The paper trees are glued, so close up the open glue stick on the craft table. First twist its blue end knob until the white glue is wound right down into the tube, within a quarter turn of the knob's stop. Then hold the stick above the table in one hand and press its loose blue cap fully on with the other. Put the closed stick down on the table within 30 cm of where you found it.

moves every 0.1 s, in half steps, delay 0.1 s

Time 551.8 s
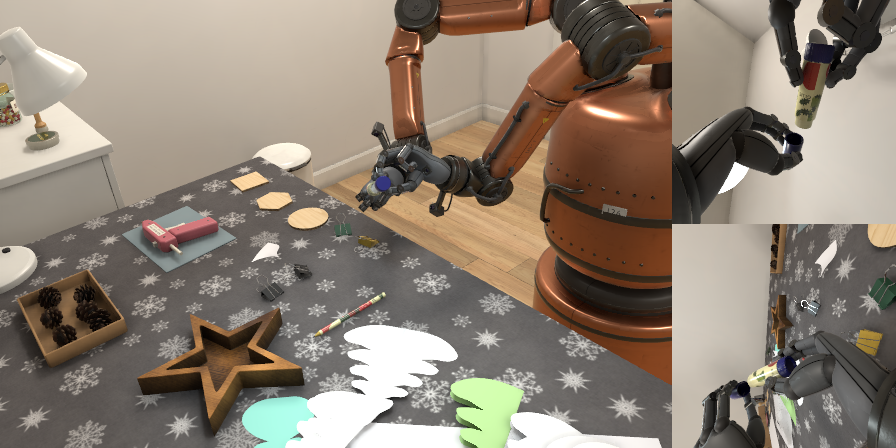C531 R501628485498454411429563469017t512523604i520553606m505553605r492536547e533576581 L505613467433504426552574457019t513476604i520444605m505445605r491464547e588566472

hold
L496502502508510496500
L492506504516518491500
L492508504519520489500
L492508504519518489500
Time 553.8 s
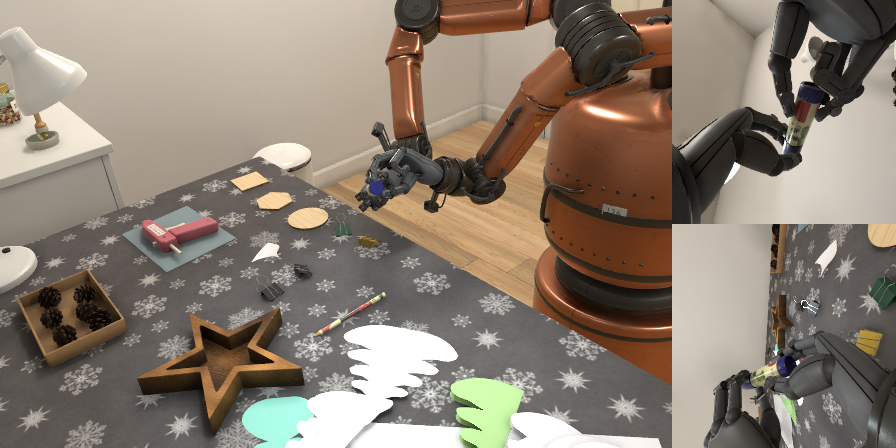C531 R501628485498454411429563469017t513523604i521552606m505553605r492536547e533576581 L502618473432510427552576462019t512476604i520445605m505445605r491464547e587570476

hold
L500502504
hold
Lt503488497i500505499
hold
Rt502514496m500494498
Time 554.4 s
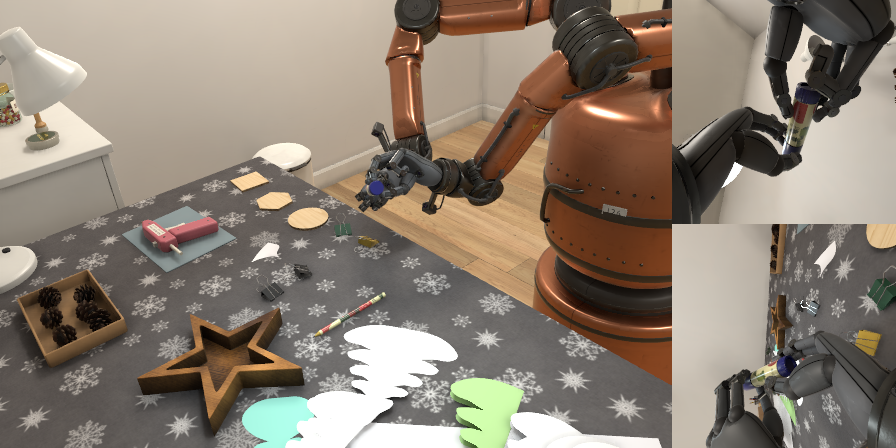C531 R501628486498454411429563469017t513523604i521552605m505553605r492536547e533576581 L502619473432509427552576461019t512476604i520445605m505445605r491464547e587571476

R502496494t502512497i498493498m500495499
R501492490t502510498i498494498m500496499
R503488484t502508498m500497499
R503486478t502508498i499495498
R505484476t502507499i499495499r500499501
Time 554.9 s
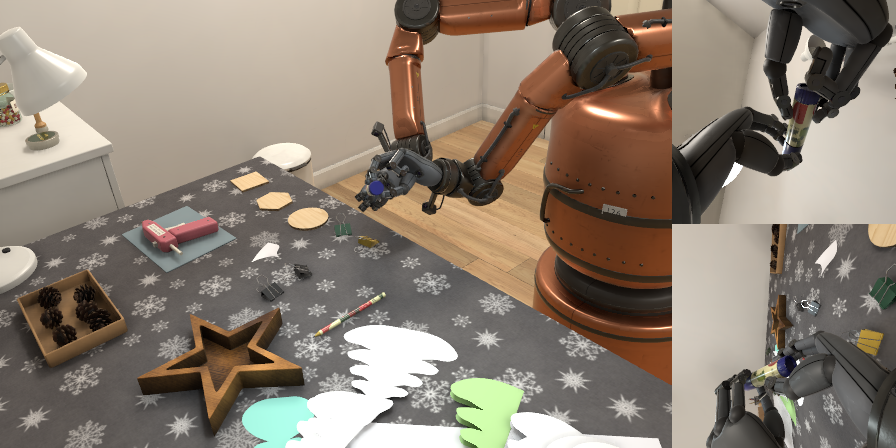C531 R501627484497454411429564469018t513522604i520553605m505553605r492536547e533576580 L502618473432509427552576461019t511476604i520445605m505445605r491464547e587570476

R505484474i499496499m500498500r500499502
R503484474t500506499
R503484476r500500502
R503484478t499505499
R505484478r500499501 Lt505487497
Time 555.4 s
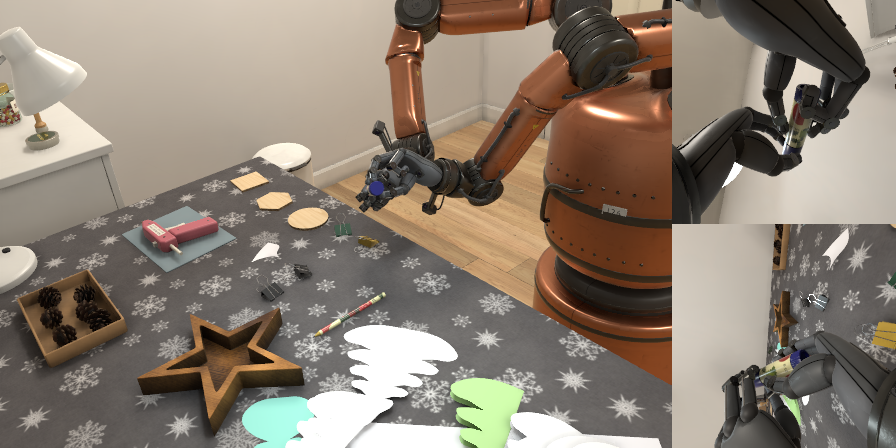C531 R501624479498454411429564469018t514522605i520552605m505554606r492536549e532575577 L502619473432509427552576461019t511476604i520445605m505446605r491464547e587570476

R503486480i499497499
R503490484t499505499
Rm500497499r500500501
Ri500498500
Rt499505499
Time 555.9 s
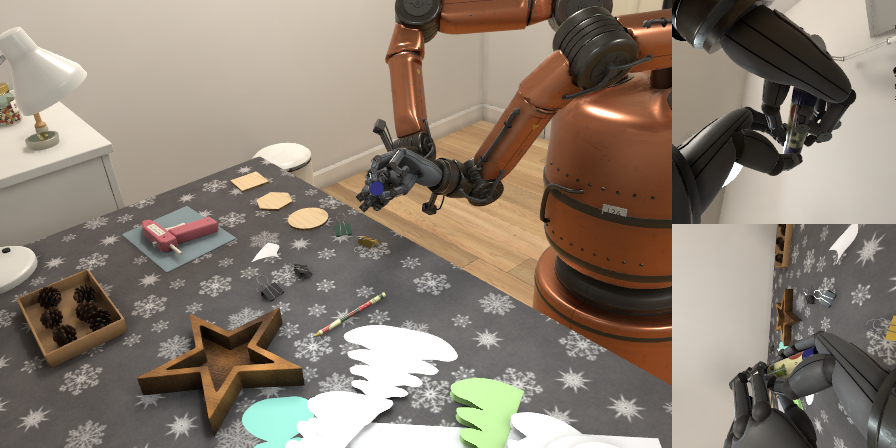C531 R501623477498454411429564469018t514522605i520552605m505554606r492535551e532574576 L502619473432509427552576461019t511477605i520445605m505446605r491464547e587570476

hold
Rt499507498i499497499m500496498 Lt504490497i500503499m499505498
R502496496t499511497i499495499m500494498 L502498502t501497500i500501500m500502500
R502498500t500515496i499493498m500492497r500501498 L502496500t500501500i500499500m500499500
Lt500503500i500497500m501497500
Rt500515496 Lt500504500i500495500m500495500
Rr500500498 L504498504t501508499i500493500m500492500r500501504
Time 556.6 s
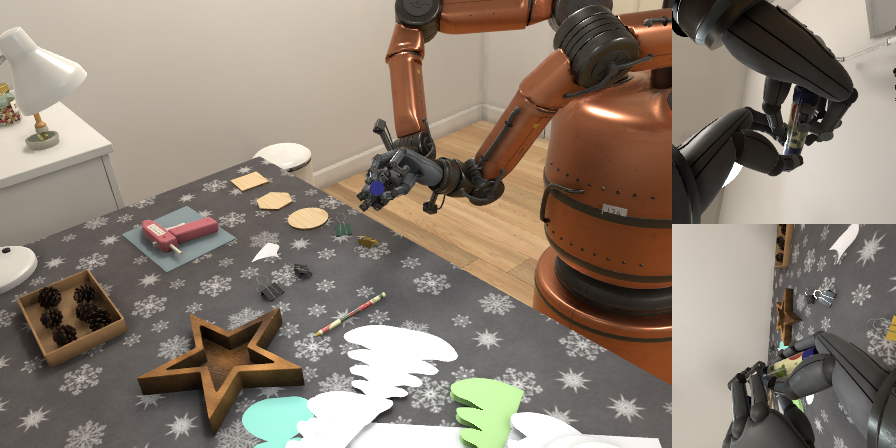C531 R501623477498454411429563469017t513523604i520551605m506554606r492536549e532574576 L502618473432509428552576461024t511480605i520443605m505444605r491464547e587570476

L508498506t501506499r500502505
L510494507506500498500t501503500r500502506
L513492509512502495500r500501504
L511490509520504491500r500501503
L508488506525506489500
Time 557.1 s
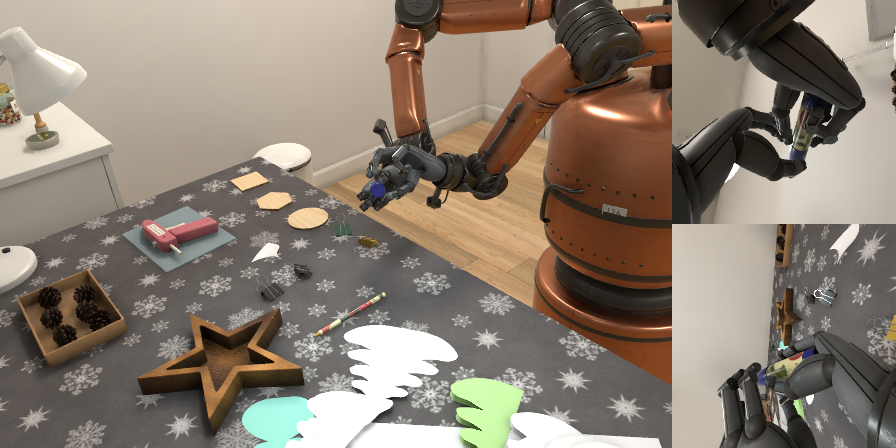C531 R501623477498454411429563469017t513523604i520551605m506554606r492536547e532574576 L505617475431518430554577467036t512486605i520437605m505437605r491466554e588565474

L508488502527506488500r500500501
L508488502527508488500
L508488504527508488500
L508488502527506486500
L506490502521504489500
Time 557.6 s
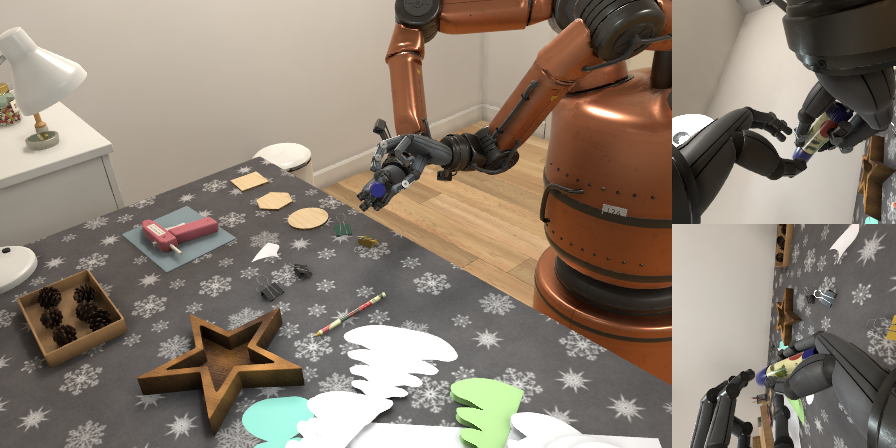C531 R501623477498454411429563469017t513523604i520551605m506554606r492536547e532574576 L507615476430541441560578482036t512485605i520437605m505437605r491466555e593555467

L504494502516504493500
hold
hold
L500498502
hold
hold
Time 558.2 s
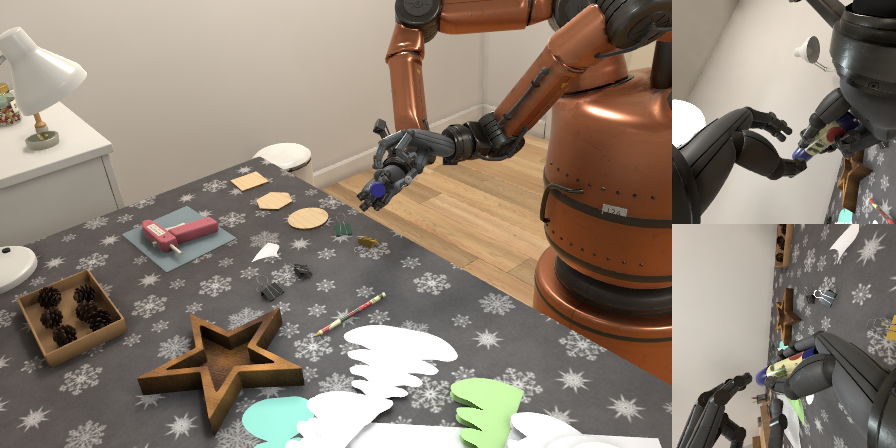C531 R501623477498454411429563469017t513523604i520551605m506554606r492536547e532574576 L507614477431549447564576488036t512485605i520437605m505437605r491466555e594553465

Rt501515496m499491496r500501500
L500498498504500498500t500494500i500504501m500504501
L500496496510502495500
L502492494518504493500t500495500i500505500m500505500
L501490490525506489500t500495500i500507500m500506500
L499488490531508486500t500495500i500507500m500506500
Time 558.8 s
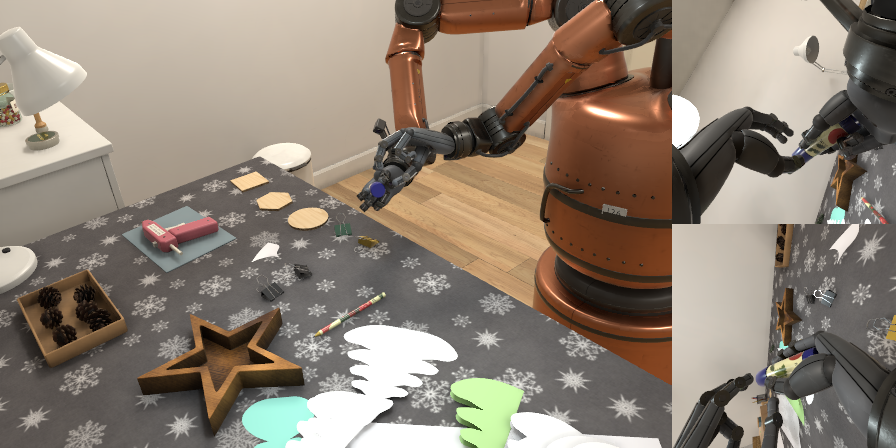C531 R501623477498454411429563469017t513523605i520551605m505553605r492537547e532574576 L507613476433559456568574495024t512479605i520443606m505442606r491466555e598549462

L499486490533508484500t500495500i500506500m500506500
L499486490535508484500t500495500i500507500m500506500
L501486488535508486500t500495500i500507500m500506500
L499488486535510486500t500495500i499507500m500506500e534486462
L497490486533510484500t500495499i499507499m500506499e530492466
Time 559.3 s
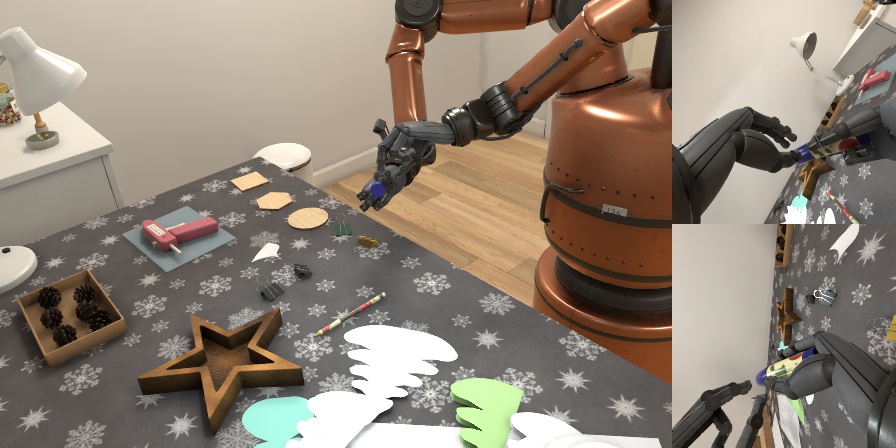C531 R501623477498454411429563469017t513523605i520551605m505553605r492537547e532574576 L507611474439577480576564510008t512472605i520452606m505451606r491466555e606543453

L497494486533508484500t500494499m500506499
L495496486533508484500t500495500m500505500
L493496484535508484500
L493498484535508486500t500496500
L495498484533508486500t500496499i500503500m500502499
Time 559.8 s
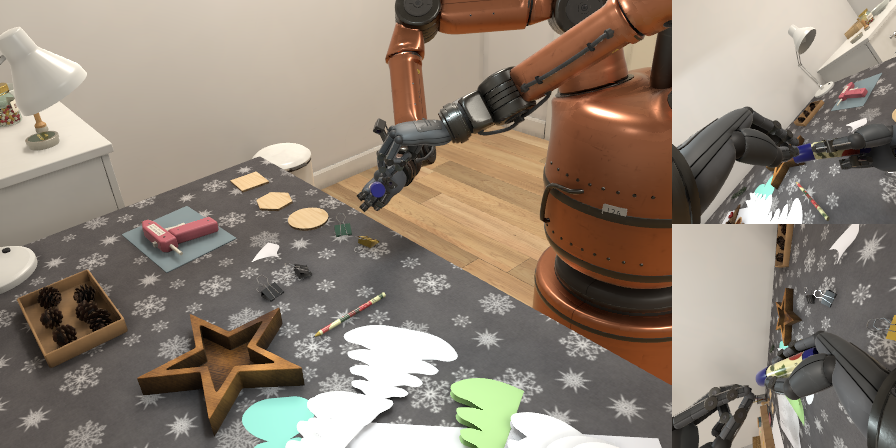C531 R501623477498454411429563469017t513523605i520551605m505553605r492537547e532574576 L506610471452586515587544523000t513466605i520457605m505458606r491466555e612543446

L495500484533510484500t501491496i499505498m500505497r500500498
L493500486535510484500t500496498i499503499m500503498
L493500486535508484500r500500498
L493502486533508484500r500500498
L493504488533508486500
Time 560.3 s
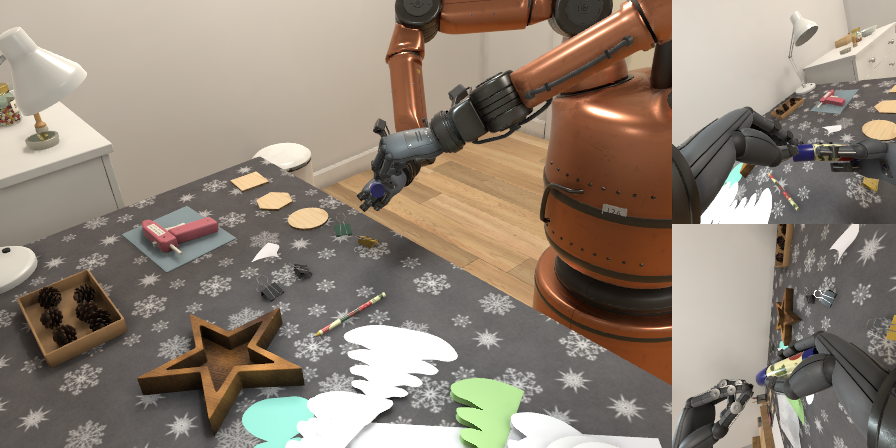C531 R501623477498454411429563469017t513523605i520551605m505553605r492537547e532574576 L505610468466584543593525526000t513465604i520458605m505459605r491466553e612546444

L493506488533508486500r500499498
L493508488535508484500
L494510492535508484500
L494510492533508486500
L492510492533510486500
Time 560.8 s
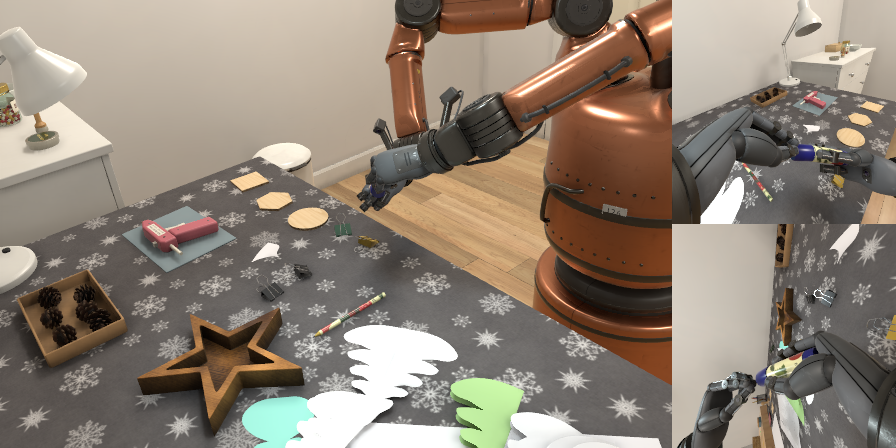C531 R501623477498454411429563469017t513523605i520551605m505553605r492537547e532574576 L503612466481569570597503524000t512465604i519458605m505459605r491465551e606556445

L492510492533510486500
L494510494529506486500
L498508494522504491500
L500504498512504495500
L500500500504502498500
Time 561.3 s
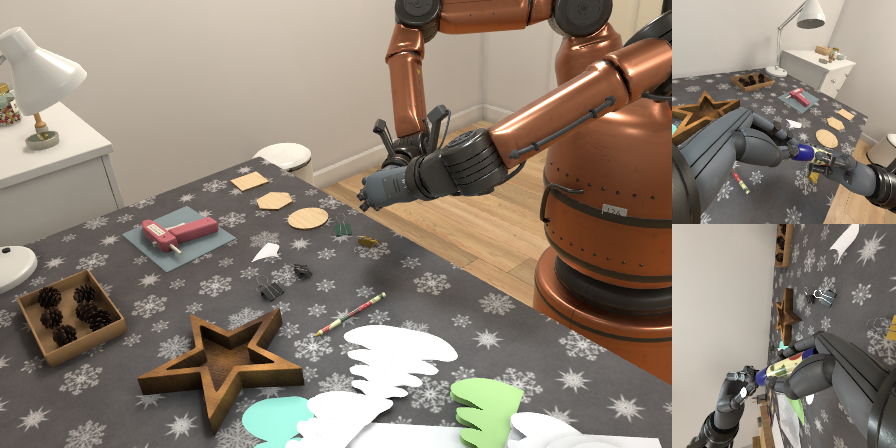C531 R501623477498454411429563469017t513523605i520551605m505553605r492537547e532574576 L502614464493550586598487516000t512465604i519458605m505459605r491465551e600569449

hold
L500498500500500500500
hold
hold
L502502500
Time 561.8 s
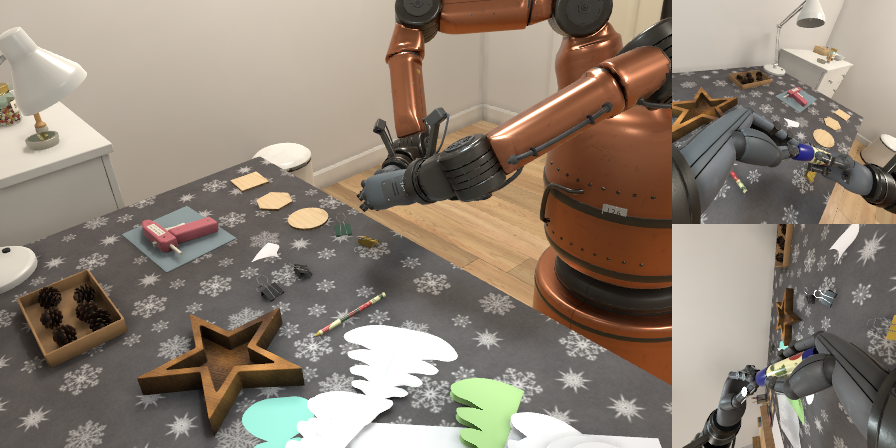C531 R501623477498454411429563469017t513523605i520551605m505553605r492537547e532574576 L502614464493549587598486515000t512465604i519458605m505459605r491465551e600570449

L504502500
L504502500
R502498498 L502500502
R502496494 L500502506
R502494492 L500502506
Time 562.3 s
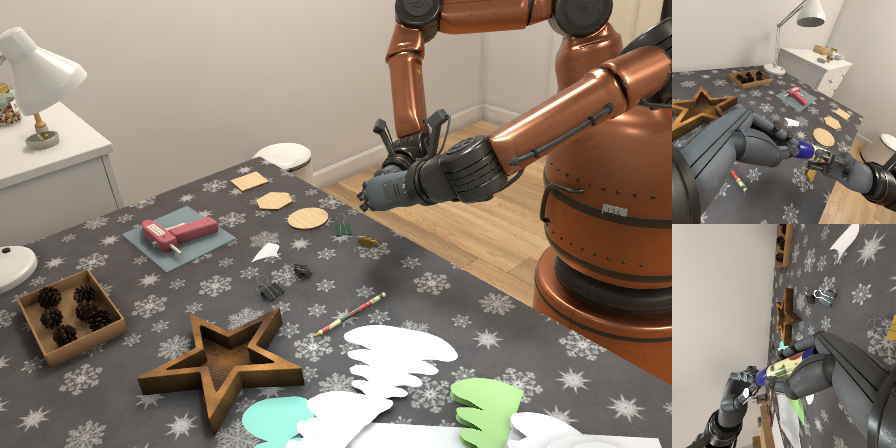C531 R501622476498454411429563469017t513523605i520551605m505553605r492537547e532574575 L502615465493549587598486515000t512465604i519458605m505459605r491465551e600569449

R502494494 L500504506t501494498i499503499
R502494494 L500504508t501488496i499506498m499505497
R502494494 Lt502486495i498507497m499506497r500500498
Li498507497m499506497
Lr500499498
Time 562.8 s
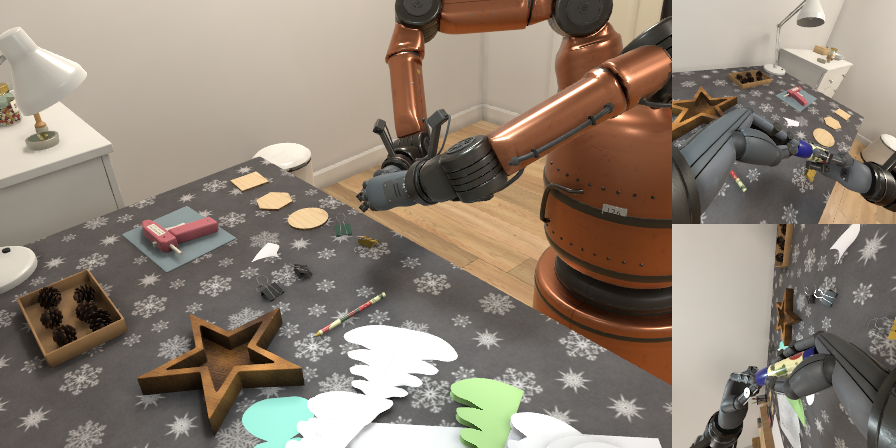C531 R501622476498454411429564469017t513523604i520551605m505554605r492537547e532574575 L502615465493549587598486515000t513463604i520459605m505459605r491465550e600569449

Lr500499498
L498504508
R504492492 L499506510
R505490490 L501506512
R505488486 L501508514
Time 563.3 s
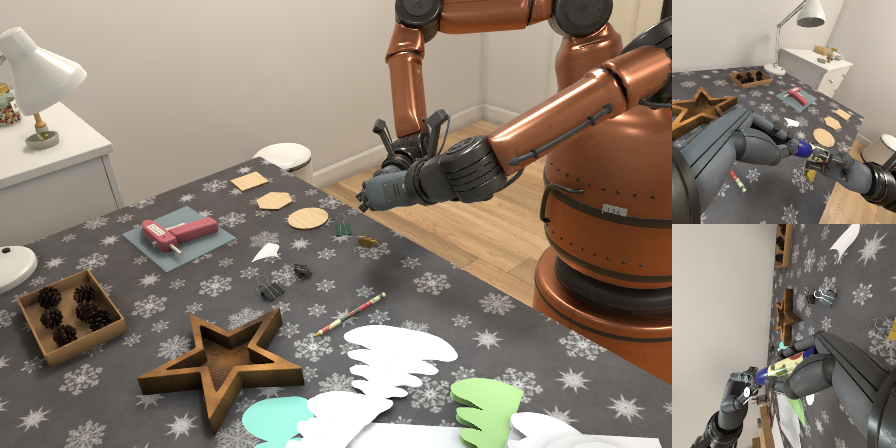C531 R501623476497454411429564470017t513524604i520552605m505554605r492537547e532574575 L502615465493549587598487516000t513463604i520459605m504460605r491464547e600569449

R505486482 L499510518
R505486480 L499512522
R507484478 L499514526
R509480475 L500516530
R508478471 L500518534
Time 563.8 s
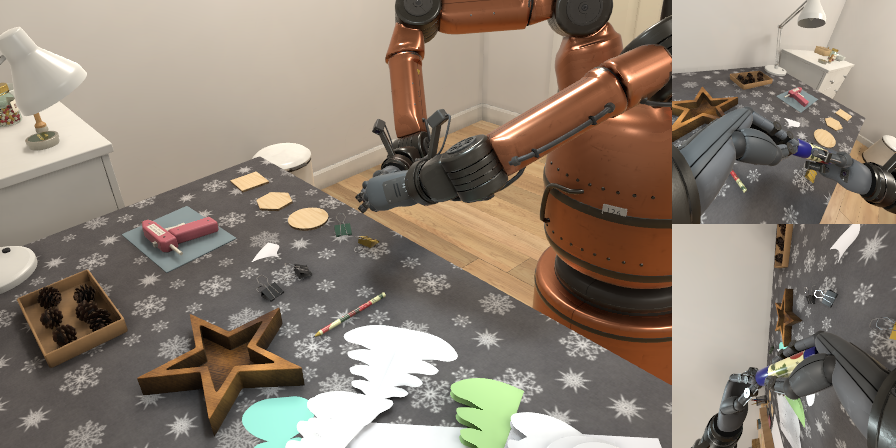C531 R501623475497455411429564470016t513524604i520552605m505554605r492537547e532574575 L502615465492550586598487517000t513463603i520459605m504460605r491464547e601569448

R510476469 L500518536
R510476469 L500520536
R500498500500500500500 L500500500500500500500
hold
hold
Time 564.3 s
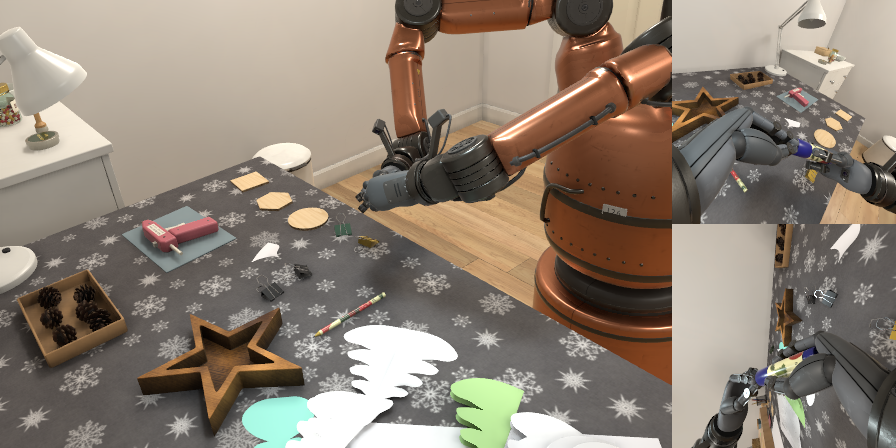C531 R500623475497455411429564470017t513524605i520552605m505554605r492537547e532574575 L502615464491550586598487517000t513463604i520458605m504460605r491464547e601569448

hold
hold
L502498500i498506497m500505497
L502496498t501498499i500499500m500497500r500501502
L500496498494502498500t500513501i502487501m501486501r500502505
L498494500486504497500t500523501i502480500m501477500r500502507
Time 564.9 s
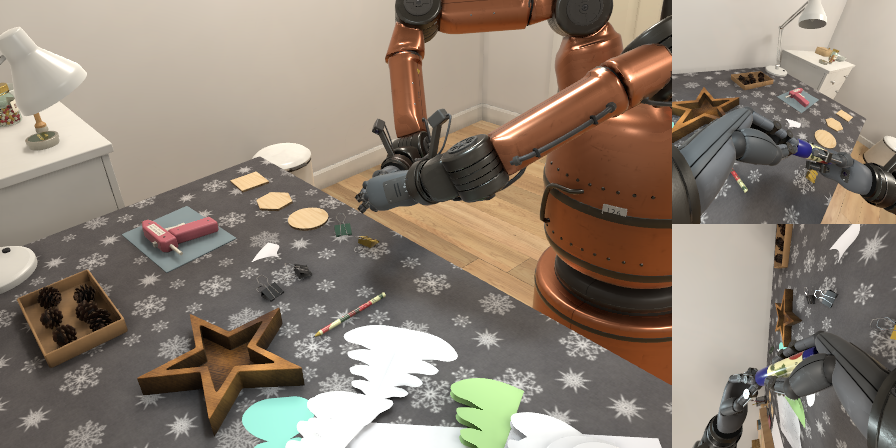C531 R500622475496455411429564470017t513524605i520552605m505554605r492537547e532574574 L502615464492551586598487517000t513465604i520455606m505455605r491465549e601568449

L498492504476506495500i500481500
L498492504470506496500t500513500i499485499r500500504
L496492504468508494500i499494500
L496492506466508494500r500500501
L496492508464508494500
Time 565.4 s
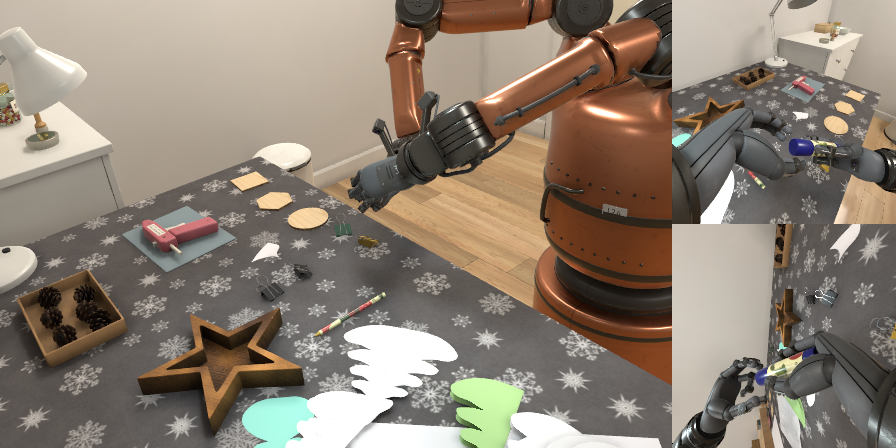C531 R500622475496455411429564470017t513523605i520552605m505554605r492537547e532574574 L501614465501575566598486514038t513486604i520435606m505436605r491466556e598561455

L498492508466508494500i500501500
L497492510466508494500
L495496512466508494500
L497500514470508494500
L499504512474506495500
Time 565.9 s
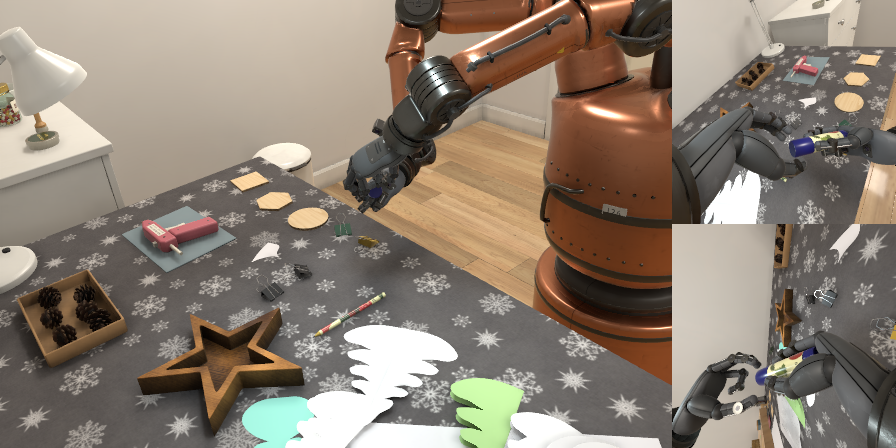C531 R500622475496455411429564470017t513523605i520552605m505554605r492537547e532574574 L500613467509590543598484511038t513486604i520435606m505436605r491466556e594554465

L501510510484504497500
L503514510492502498500
L502516508
L502510506
L502506504
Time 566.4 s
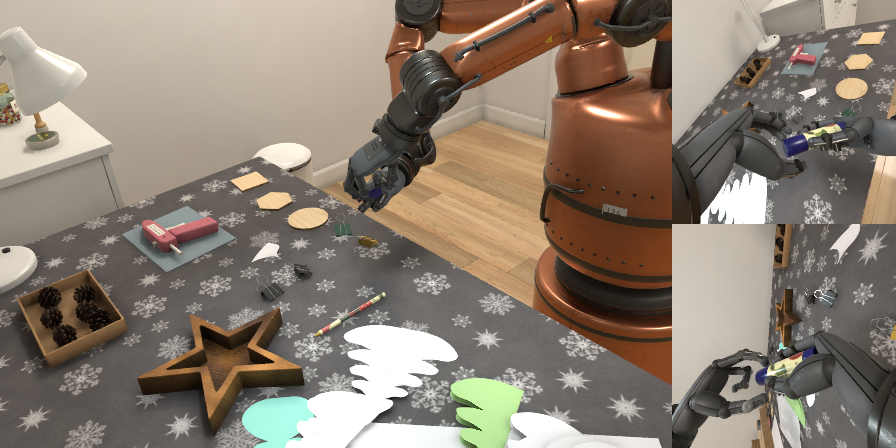C531 R500622475496455411429564470017t513523605i520552605m505554605r492537547e532574574 L501617469512593535598484511038t513486604i520435606m505436605r491466556e593553468

hold
hold
Rt501516495i499492497 Lt500495500i500506500m500504500
hold
Lt500495500i500506500m500504501
Lt500496500i500506500m500504501
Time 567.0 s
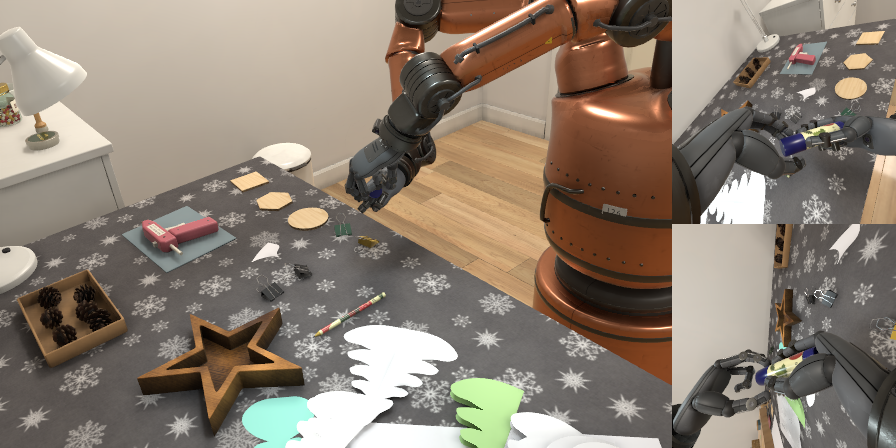C531 R500622475496455411429564470016t513523605i520551605m505554605r492537547e532574574 L501617469512593535598484511029t513482604i520441606m505439605r491466556e593553468

Lt500496500i500501500m500505500
Lt500496500m500506500
Lt500496500m500501500
Lt500496500
R500500500 Lt500496500m500500499
Lt500498500
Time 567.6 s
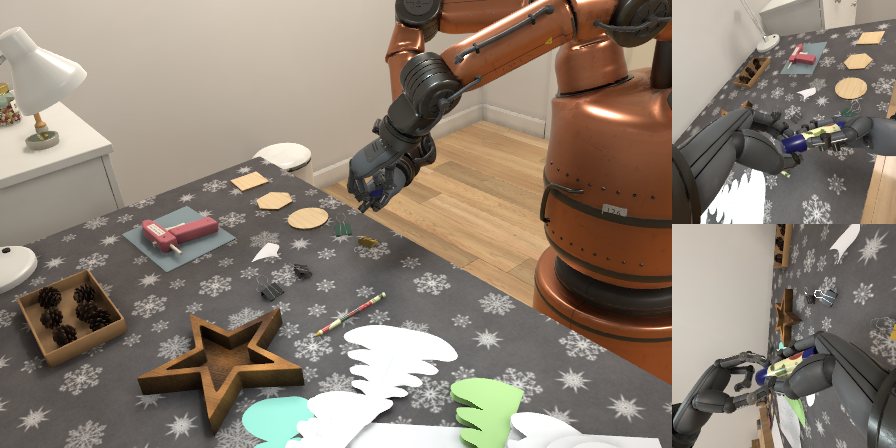C531 R500623475496455411429564470016t513523605i520551605m505554605r492537547e532574574 L501617469512593535598484511021t513475605i520441606m506442606r491466556e593553468

Lt500495498i499505499m500505498r500500499
Lt501490496i499508498m499508497r500500497
Lt501485495i499510498m499510497
Li499509498r500500497
Lt501486496
Lr500500498
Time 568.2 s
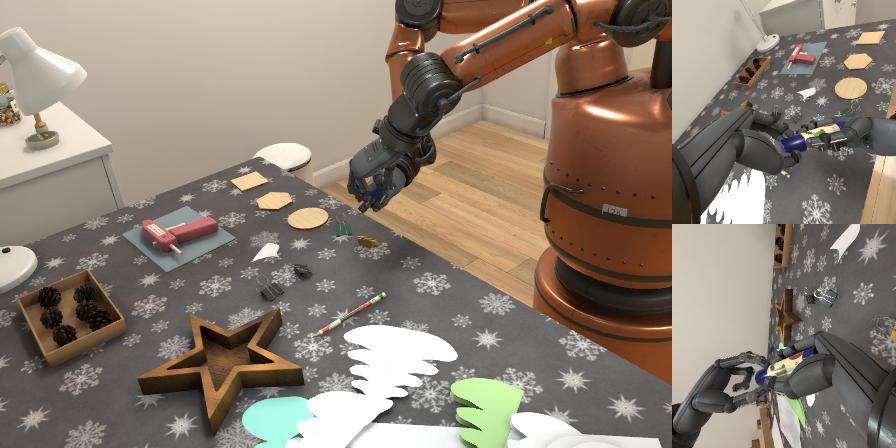C531 R500623475496455411429564470016t513523605i520551605m505553605r492537547e532574574 L501617469511593535598484511018t513474604i520443605m505444605r491466551e593553468

Lr500500498
hold
Lr500499498
hold
L500498498
L500496494r500499498
L502494492
L502494492
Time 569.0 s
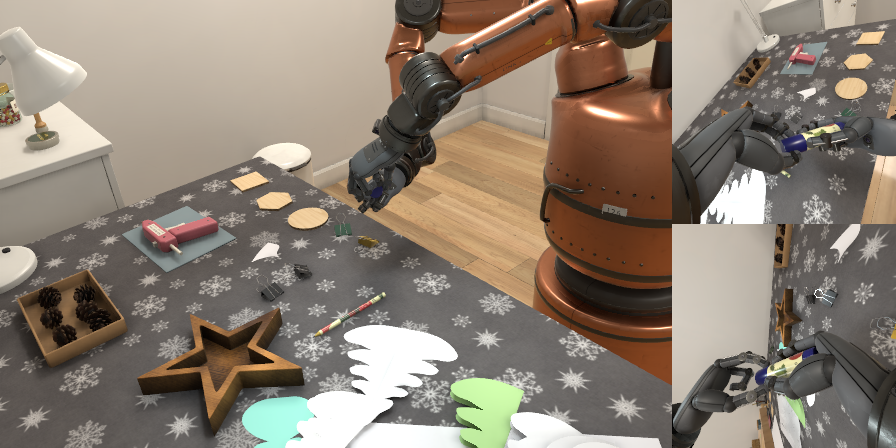C531 R500622475497455411429564470017t513523605i520551605m505553605r492537547e532574574 L501617468512593535598484511018t513474604i520443605m505444605r491465548e593553468

L502494492
hold
hold
Rt501513497i499495499m500493498
Rt500504499i500498499m500498499
Rt500499500i500501500m500501500
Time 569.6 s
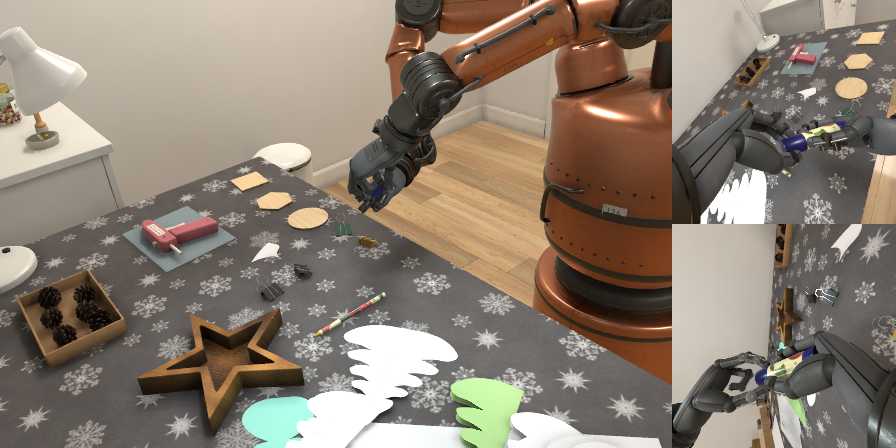C531 R501622475497455411429564470017t513523605i521551605m506554606r492537547e532574574 L501617468512593535598484510018t513474604i520443605m505444605r491465547e593553467

Rt500497500i500503500m500503500
Rt500495500i500505500m500505500
Rt500489499i500513500m500512499r500498503
Rt499492500m500509500r500499504
Rt499496500i499508500m500505500r500499504
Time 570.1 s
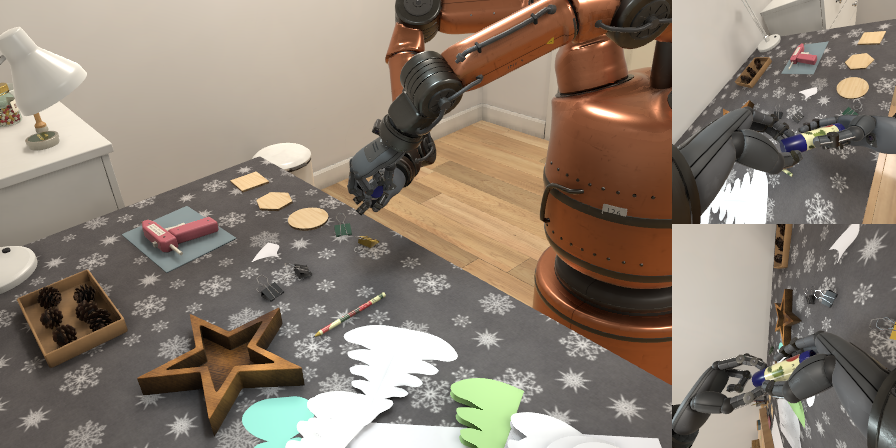C531 R500623475496455411429564470038t513513604i521563605m506565605r492535550e532574574 L501616467512593535598484511018t513474604i520443605m505444605r491465547e593553467

Rr500500504
hold
Rr500500503
Rr500499503
Rr500499503 L500498500
R500502506r500499503 L500496494
